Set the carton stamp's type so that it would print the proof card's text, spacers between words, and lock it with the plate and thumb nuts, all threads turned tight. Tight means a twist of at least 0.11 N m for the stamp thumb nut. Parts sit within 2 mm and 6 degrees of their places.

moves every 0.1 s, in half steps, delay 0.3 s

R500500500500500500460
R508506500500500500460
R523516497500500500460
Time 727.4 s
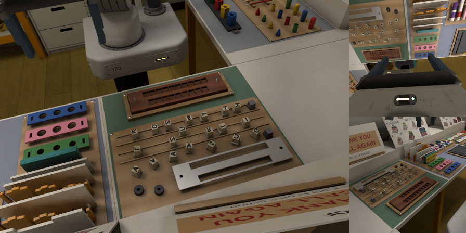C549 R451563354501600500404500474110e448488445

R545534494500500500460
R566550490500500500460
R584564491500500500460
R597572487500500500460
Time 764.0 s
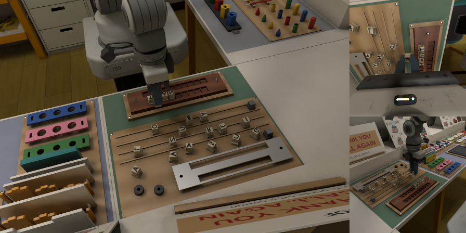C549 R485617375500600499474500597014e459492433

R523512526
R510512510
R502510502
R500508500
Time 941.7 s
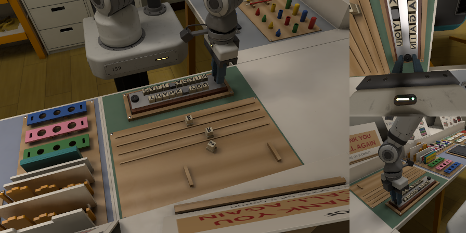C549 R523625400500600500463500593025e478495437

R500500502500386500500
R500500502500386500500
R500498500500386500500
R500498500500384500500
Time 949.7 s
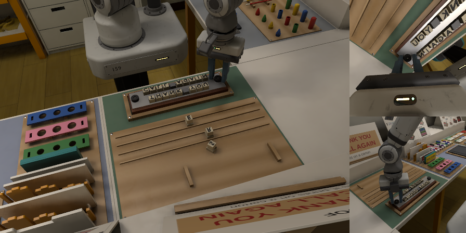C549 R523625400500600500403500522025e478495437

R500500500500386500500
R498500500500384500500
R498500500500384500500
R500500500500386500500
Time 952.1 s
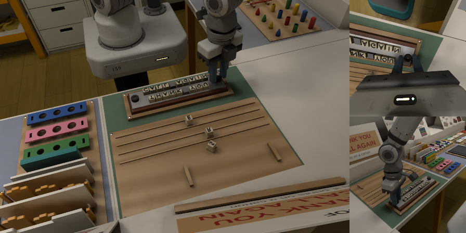C549 R523625400501600500584500554025e478495437

R500498502500592500500
R500500500500606500500
R500500500500614500500
R500500500500616500500
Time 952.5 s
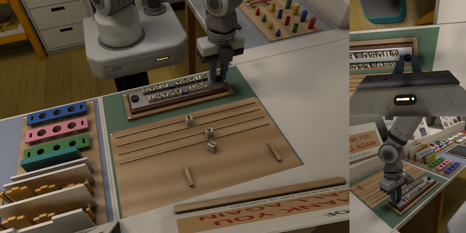C549 R523625400501600500598499520019e478495437

R500500500500614500500
R500500500500610500500
R500500500500584500500
R500500500500556500500
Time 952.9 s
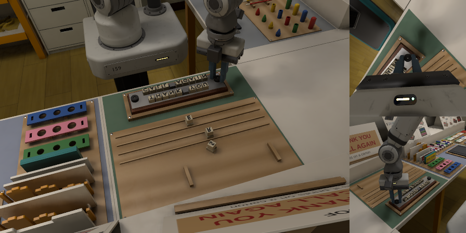C549 R523625400500600500580500441019e478495437

R500500500500540500500
R500500500500538500500
R500500500500538500500
R500500500500542500500
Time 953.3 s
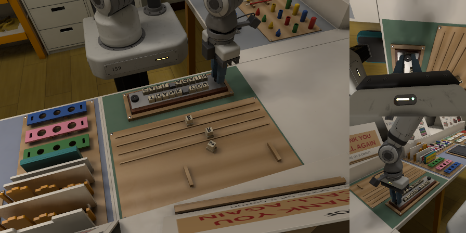C549 R523625400500600500534500406019e478495437

R500500500500568500500
R500500500500598500500
R500500500500612500500
R500500500500614500500
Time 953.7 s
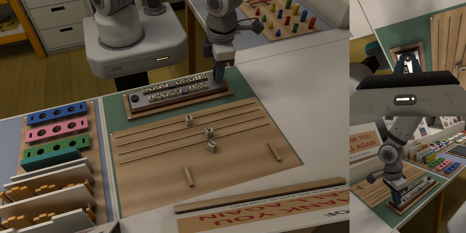C549 R523625400500600500497500400019e478495437

R500500500500614500500
R500500500500616500500
R500500500500616500500
R500500500500614500500
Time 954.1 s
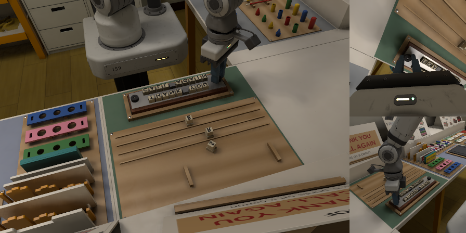C549 R523625400500600500431500428019e478495437

R500500500500614500500
R500500500500610500500
R500500500500584500500
R500500500500556500500
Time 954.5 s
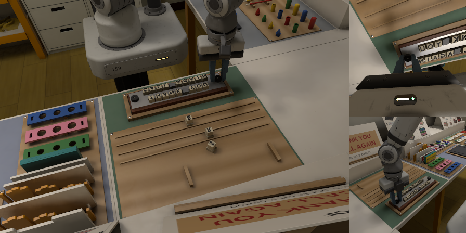C549 R523625400500600500400500504019e478495437

R500500500500542500500
R500500500500538500500
R500500500500538500500
R500500500500542500500
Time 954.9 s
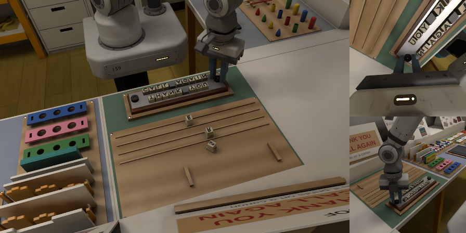C549 R523625400500600500420500560019e478495437

R500500500500568500500
R500500500500598500500
R500500500500612500500
R500500500500608500500
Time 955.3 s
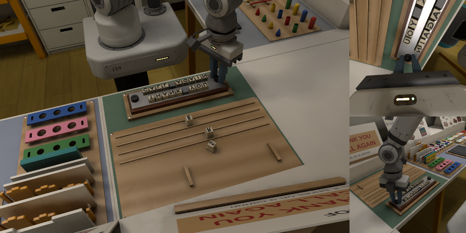C549 R523625400500600500440500580019e478495437

R500500500500576500500
R500500500500542500500
R500500500500526500500
R500500500500524500500
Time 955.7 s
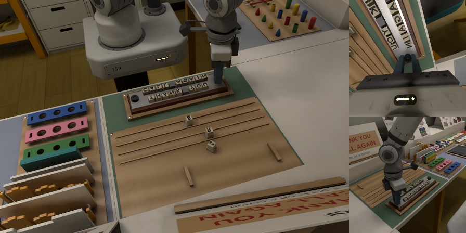C549 R523625400501600500512500599019e478495437

R500500500500522500500
R500500500500520500500
R500500500500512500500
hold
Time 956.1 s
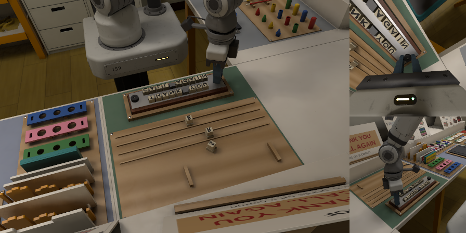C549 R523625400501600500533500595019e478495437

hold
R500500500500496500510
R500500500500486500506
R500500500500458500500
R500500500500430500500
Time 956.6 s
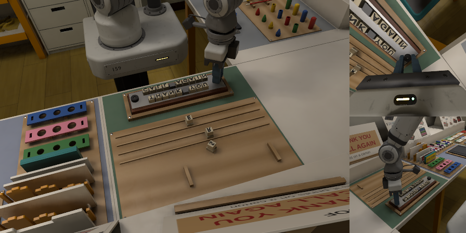C549 R523625400501600500539500592019e478495437

R500500500500408500500
R500500500500394500500
R500498500500386500500
R500498500500384500500
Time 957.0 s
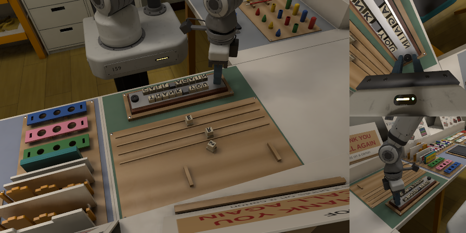C549 R523625400501600500511500599025e478495437

R500500500500386500500
R500500500500386500500
R500500500500384500500
R500500500500384500500
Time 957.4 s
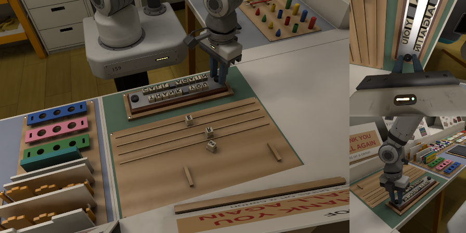C549 R523625400501600500428500569025e478495437

R500500500500386500500
R500500500500386500500
R500498500500386500500
R500498500500384500500
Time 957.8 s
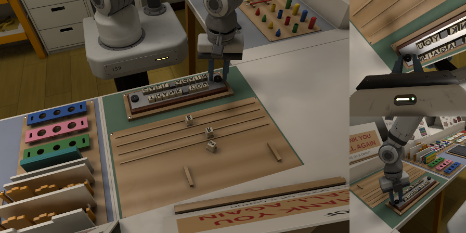C549 R523625400501600500400501501025e478495437

R500500500500384500500
R498500500500386500500
R500500500500386500500
R500500500498386500500
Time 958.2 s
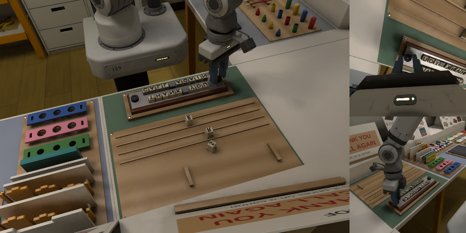C549 R523625400501600500433501426025e478495437

R500500500498384500500
R500498502500384500500
R500498500500386500500
R500500500500386500500
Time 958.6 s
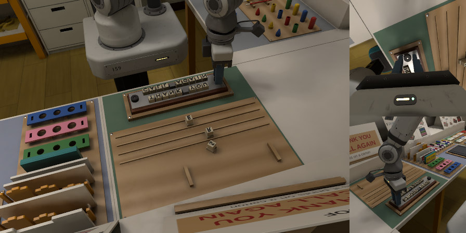C549 R523625400501600500511500401025e478495437

R500500500500384500500
R500500500500384500500
R500500500498386500500
R500500500498390500500
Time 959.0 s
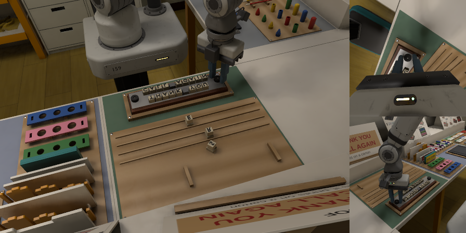C549 R523625400501600500582500443025e478495437

R500500500500404500500
R500500500500426500500
R500500500500458500500
hold
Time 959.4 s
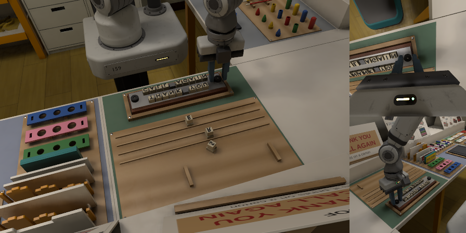C549 R523625400501600500595499531025e478495437

hold
hold
R500498500500506500475
R500498500500516500500
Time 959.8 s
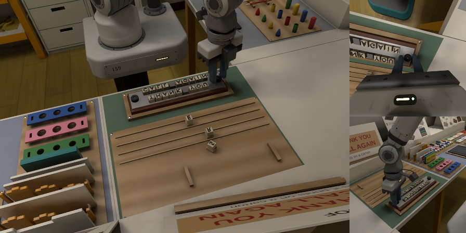C549 R523625400501600500583500555025e478495437

R500500500500542500500
R500500500500568500500
R498500500500592500500
R500500500500608500500
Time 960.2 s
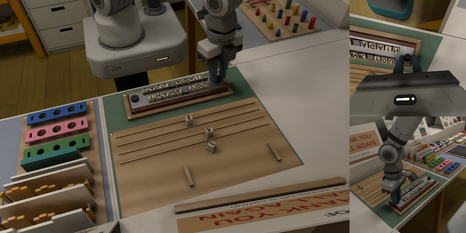C549 R523625400501600500588500547020e478495437

R500500500500614500500
R500500500500614500500
R500500500500614500500
R500500500500616500500
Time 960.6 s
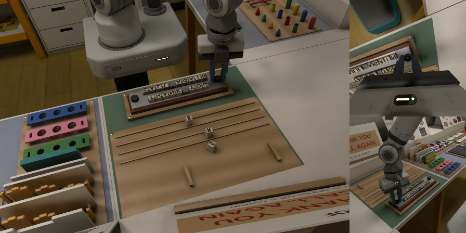C549 R523625400500600500599500490019e478495437

R500500500500616500500
R500500500500614500500
R500500500500614500500
R500500500500616500500
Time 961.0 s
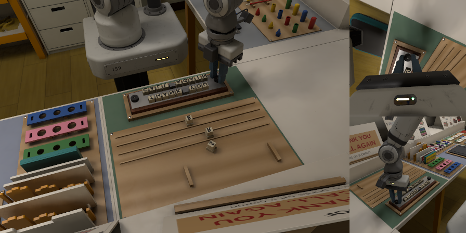C549 R523625400500600500558500418019e478495437

R500500500500616500500
R500500500500614500500
R500500500500614500500
R500500500500616500500
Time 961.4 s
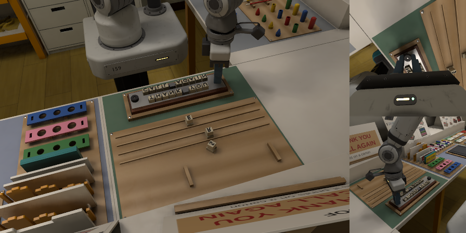C549 R523625400500600500477500403019e478495437

R500500500500616500500
R500500500500616500500
R500500500500616500500
R500500500500610500500
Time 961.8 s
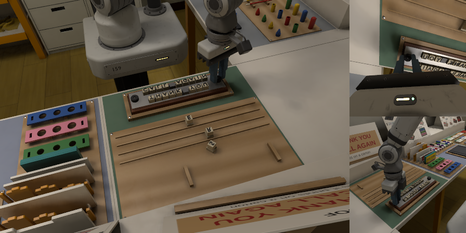C549 R523625400500600500412500453019e478495437

R500500500500584500500
R500500500500488500500
hold
hold
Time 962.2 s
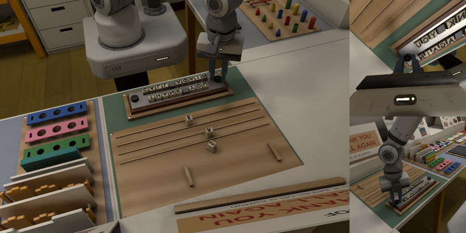C549 R523625400500600500406500534019e478495437

R500500500500498500500
hold
R500500500500500500500
R500500500500514500500
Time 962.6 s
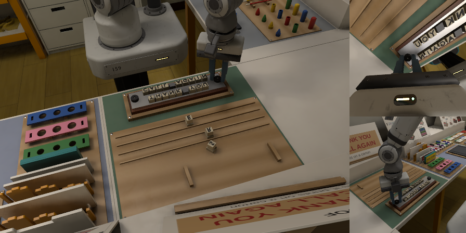C549 R523625400500600500404500529019e478495437

R500500500500526500500
R500500500500522500500
hold
hold
R500500500500534500500
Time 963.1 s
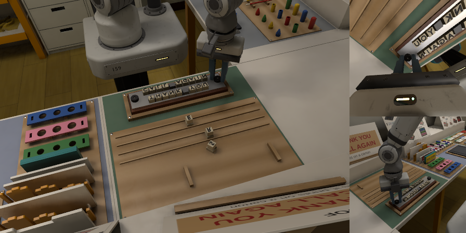C549 R523625400500600500407500537019e478495437

R500500500500562500500
R500500500500548500500
hold
hold
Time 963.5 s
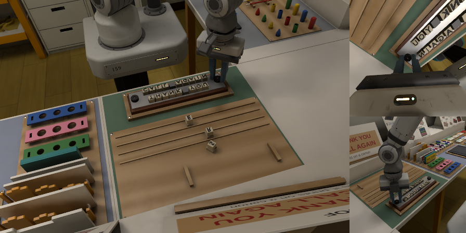C549 R523625400500600500413500549019e478495437

hold
R500500500500534500500
R500500500500562500500
R500500500500548500500
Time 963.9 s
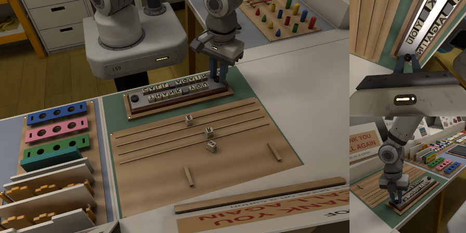C549 R523625400500600500425500566019e478495437

hold
R500500500500504500500
hold
R500500500500502500510
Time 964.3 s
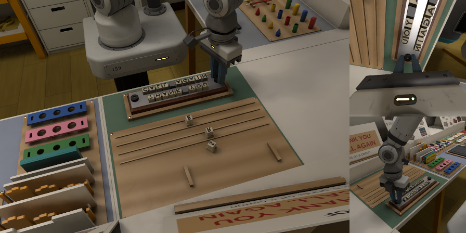C549 R523625400500600500447500585019e478495437

hold
hold
hold
R500496500
R500486500
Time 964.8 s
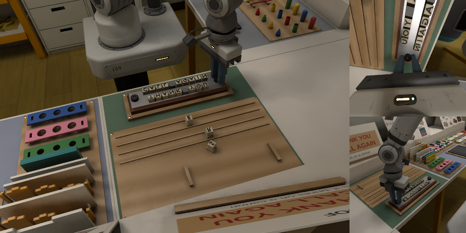C549 R523625400500600500448500585021e478495437

R498474500500498500500
R488474497500488500500
R479480493500474500500
R461486489500452500500
